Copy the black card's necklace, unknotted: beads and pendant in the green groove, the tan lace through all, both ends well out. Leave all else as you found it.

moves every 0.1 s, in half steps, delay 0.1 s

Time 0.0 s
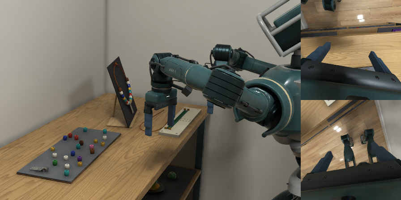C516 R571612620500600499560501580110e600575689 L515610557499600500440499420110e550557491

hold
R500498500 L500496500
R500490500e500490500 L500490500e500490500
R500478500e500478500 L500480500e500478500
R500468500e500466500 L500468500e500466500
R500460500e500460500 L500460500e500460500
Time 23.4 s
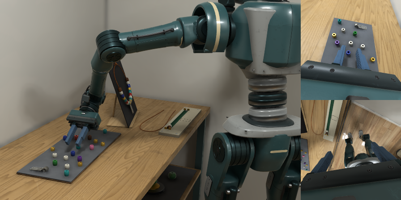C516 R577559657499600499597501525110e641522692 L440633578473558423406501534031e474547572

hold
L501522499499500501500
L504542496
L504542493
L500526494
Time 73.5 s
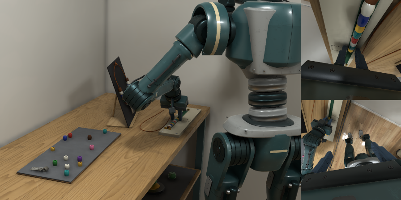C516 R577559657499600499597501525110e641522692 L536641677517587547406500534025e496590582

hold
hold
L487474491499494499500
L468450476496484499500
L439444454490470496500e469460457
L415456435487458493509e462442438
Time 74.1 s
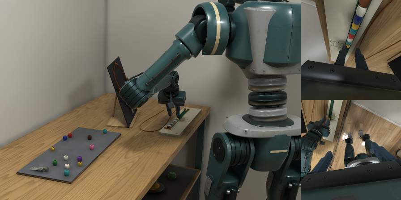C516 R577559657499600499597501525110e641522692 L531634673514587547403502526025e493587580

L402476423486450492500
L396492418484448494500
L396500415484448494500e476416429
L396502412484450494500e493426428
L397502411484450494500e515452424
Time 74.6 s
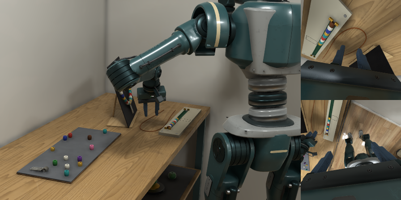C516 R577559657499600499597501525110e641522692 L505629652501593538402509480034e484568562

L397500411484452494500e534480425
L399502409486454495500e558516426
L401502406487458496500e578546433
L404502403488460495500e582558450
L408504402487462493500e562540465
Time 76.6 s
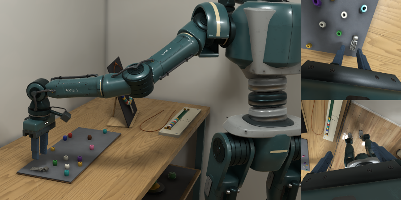C516 R577559656499600500597501525110e641522692 L418632548495600503469501405034e497566542

L495512490
hold
hold
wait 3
L501500501
hold
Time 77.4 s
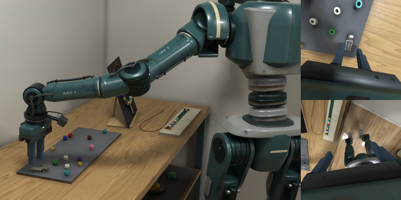C516 R577559657499600500597501525110e641522692 L417635546495600502470500404034e494566544

hold
hold
L507520504
L512536508500498500500
L507538507
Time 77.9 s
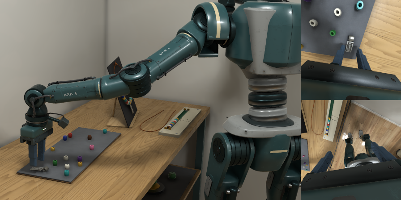C516 R577559657499600500597501525110e641522692 L418637547495600502471500404034e495567544

L503528503
L501518501
hold
L500502500
L500500500500498500478
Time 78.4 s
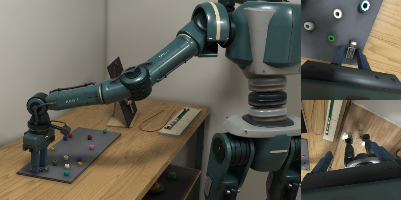C516 R577559657499600500597501525110e641522692 L419643547495600502471500404034e495570546

hold
hold
hold
hold
hold
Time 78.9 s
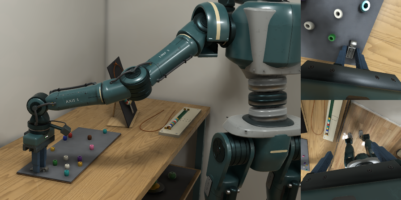C516 R577559657499600500597501525110e641522692 L419643547495600502472500404021e495570546

hold
hold
L500500500500500500492
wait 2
L509474511500508503500
L524448525500518503500
L544436546503532503500
L562442568503546503500e558514458
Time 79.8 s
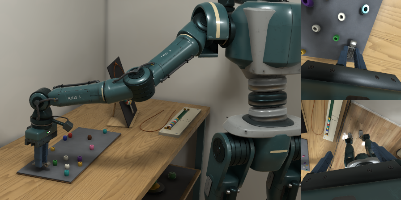C516 R576559657499600499597501525110e641522692 L421637550494600501466499406019e499569541

L574466579502554504500e564540478
L577488585503558506500e559540486
L578498586504560504500
L578502586504560504500
L581502586504560504500e538520494
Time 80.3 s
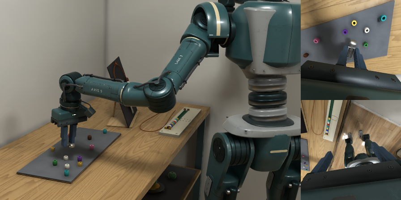C516 R577559657499600500597501525110e641522692 L440629570491599507426497432019e514575534

L581502586504560504500e535530503
L580502587503560506500e526520502
L578502586503560506500e513506498
L577500585503558506500
L577500585504558504500
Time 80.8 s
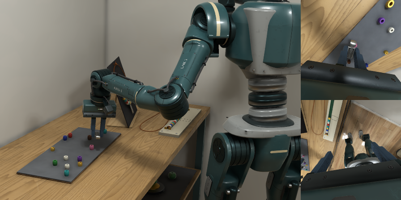C516 R577559657499600499597501525110e641522692 L462629592491599514402493482019e522579533

L578500586503560503500
L580500585503560503500
L578500583501558501500
L578500583500558497500
L578500583500558494500
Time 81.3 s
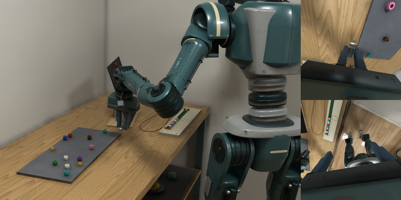C516 R577559657499600500597501525110e641522692 L483629615496598519407489535019e516579535

L578500586500560492500
L578498586500560492500e418494577
L580500585500558492500
L580500585500558492500
L578498583498558493500e461524613
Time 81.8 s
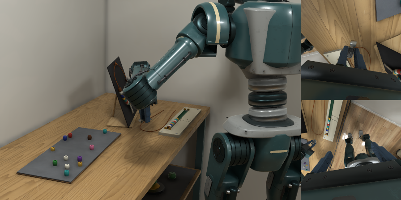C516 R577559657499600500597501525110e641522692 L504629637512598516439495579019e496578553

L577498585498558493500e485540619
L578500586500558492500e506548626
L580500585500558492500e521544628
L580500585498558493500e532538628
L578504583498558493500e542528626
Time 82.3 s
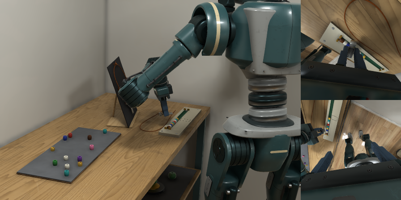C516 R577559657499600500597501525110e641522692 L525630660523597504489499599019e493588586

L575510581500556494500
L561518564501544496500
L541522544501530496500
L519516520500514497500
L506506505
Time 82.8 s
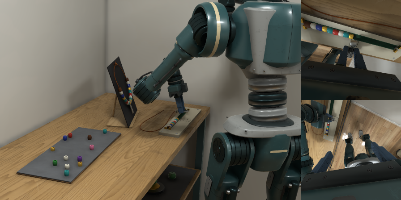C516 R577559657499600500597501525110e641522692 L543633678527596491533500595019e504592613

hold
hold
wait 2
L497498500
hold
hold
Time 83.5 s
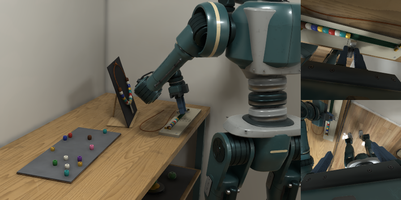C516 R577559657499600499597501525110e641522692 L543634679527596490534500594019e504592614

hold
L500516500498500496500
L501530499497500492500
L501534499497500492500
L501526499
L500516497
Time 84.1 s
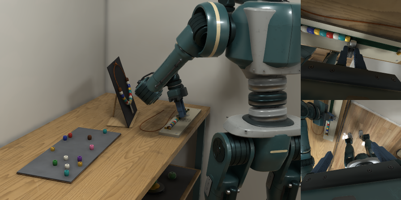C516 R577559657499600499597501525110e641522692 L543639679531594488534500594019e505593613

L498506496500500500510
hold
hold
hold
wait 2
L491476483
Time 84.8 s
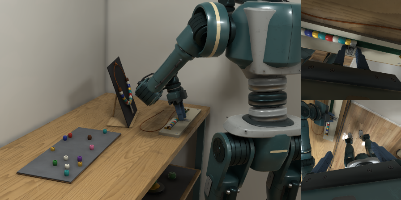C516 R577559657499600500597501525110e641522692 L543641678532594488534500594029e505594612

L479454464499498504500
L463450434498494509500
L451460409496490510503
L439476395495488512500e448470400
L433492389495488512500e449458393
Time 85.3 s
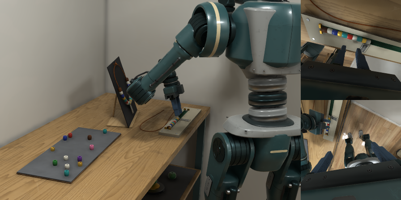C516 R577559657499600499597501525110e641522692 L536631665527596488530503595030e497590601

L431500390493486513500e450444392
L428500392491486516500
L425500395491484519500
L422502401492482520500
L430502419492484517500
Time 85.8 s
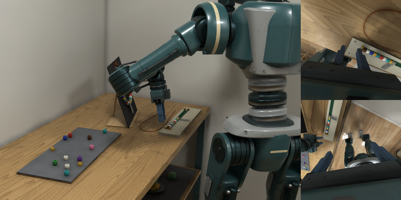C516 R577559657499600499597501525110e641522692 L517630636515598486516512598032e483572573

L441500437494486516500
L447500448494486516500e486430476
L444500448492486517500e514484453
L421502435488478525500e535518426
L398500422487472532500e552534417
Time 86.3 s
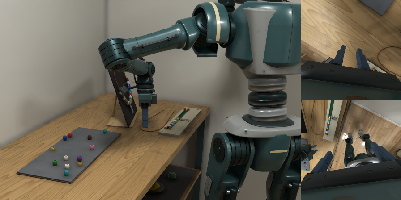C516 R577559657499600499597501525110e641522692 L501630620502598482500518598032e478552561

L385500421485468537500e546528436
L381500428483464542500e538530459
L380502441483464542500e521524484
L382502448483464542500e502510504
L381502455483462545500
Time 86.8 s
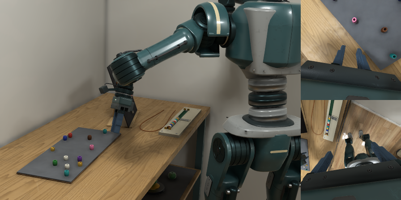C516 R577559657499600499597501525110e641522692 L471630601478592467464524590032e489559547

L381502461483462545500
L384502466482464543500
L387502472483464542500
L390504475486464542500
L397506479486468539500
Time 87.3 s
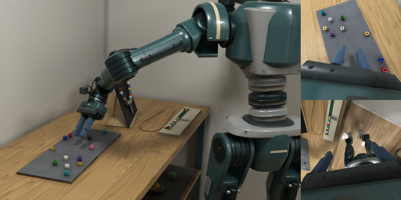C516 R577559657499600500597501525110e641522692 L440631591462573443428515568032e483559557

L420510483487474532500
L443512491492482523500
L472508495496492513500
hold
hold
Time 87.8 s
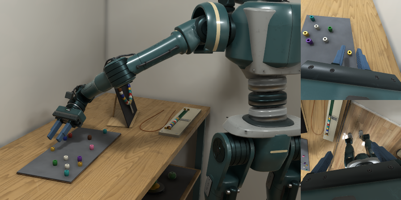C516 R577559657499600500597501525110e641522692 L421632587459558429413500550032e481567570

hold
hold
L500504500
L497524497
L495542493
